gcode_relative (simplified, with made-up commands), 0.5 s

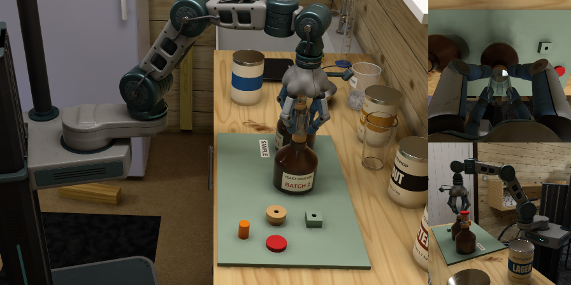R 563 -285 198, 0 0 -100, -86 -51 0, 42, tips 0 -30 156, 32 0 157, 0 31 156, -29 0 157. Base. Camera 31 -1419 938, 22 81 -55, 97 -25 3

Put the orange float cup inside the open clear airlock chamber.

G91 G1 X-14.7 Y-12.0 Z51.8 A-2.5 B-2.7 C0.1 S49.1
M100 (thumb) 0.0 -3.8 2.3
M100 (index) 2.5 0.0 1.1
M100 (middle) 0.0 2.5 1.2
M100 (ring) -4.1 0.0 1.0
